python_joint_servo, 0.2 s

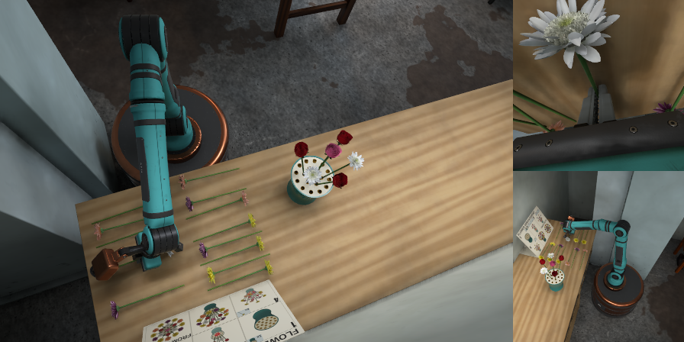R joints 24 4 113 -30 60 91, 589 -336 818, -8 -43 -90, 98 -18 0, 4. Base. Camera 832 -183 1968, -26 28 -92, 51 85 11
arm.servo_j([0.412, 0.066, 1.977, -0.520, 1.049, 1.593])
arm.gripper.move(0.004)
base.move(0.000, 0.000, 0.000)

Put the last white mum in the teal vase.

arm.servo_j([0.412, 0.061, 1.968, -0.516, 1.061, 1.586])
arm.gripper.move(0.006)
